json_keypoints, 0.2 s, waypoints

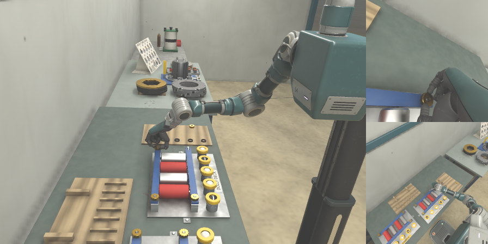R 535 -280 49, -4 1 -100, 91 -40 -4, 11, tips 17 28 106, 18 64 108, 7 44 74, -10 41 66, -21 39 59. Base. Camera 494 816 693, -5 -91 -42, -100 3 5
{"arm": {"points": [540.2, -281.7, 169.3, 521.1, -273.8, 50.1, 549.5, -286.3, 48.8], "thumb": [17.1, 27.9, 106.3], "index": [17.5, 64.3, 108.1], "middle": [6.6, 43.6, 73.7], "ring": [-9.7, 40.6, 65.8], "little": [-21.0, 39.1, 59.0]}, "base": [0.0, 0.0, 0.000]}

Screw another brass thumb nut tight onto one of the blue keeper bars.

{"arm": {"points": [540.2, -282.8, 169.3, 527.6, -273.8, 49.9, 543.7, -285.7, 49.0], "thumb": [20.9, 58.5, 88.4], "index": [24.1, 35.6, 87.2], "middle": [6.6, 43.7, 68.4], "ring": [-9.7, 40.6, 61.5], "little": [-20.0, 40.1, 55.2]}, "base": [0.1, 0.1, 0.000]}
